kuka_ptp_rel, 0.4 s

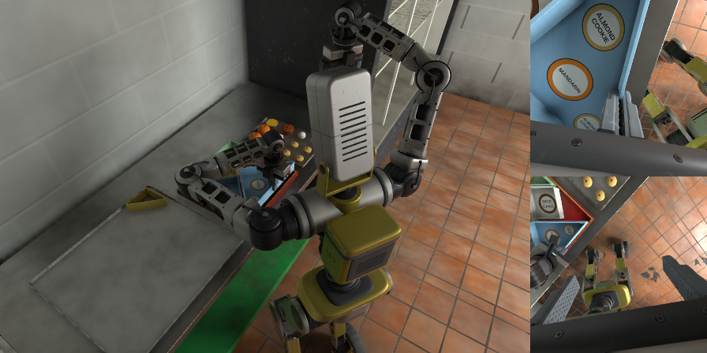R joints 164 22 -133 72 -28 110 -145, 363 -176 432, 0 0 -100, 0 -100 0, 110. L joints 87 29 -81 120 -88 98 32, 337 66 80, 0 0 -100, -85 -52 0, 3. Torso joints 415. Base. Camera -485 455 1031, 65 -28 -70, -41 -91 -1

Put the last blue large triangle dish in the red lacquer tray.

L: PTP_REL {A1 -2.34, A2 0.67, A3 -2.01, A4 -0.21, A5 -3.38, A6 -1.79, A7 -1.16}
L: GRIP(0.0)
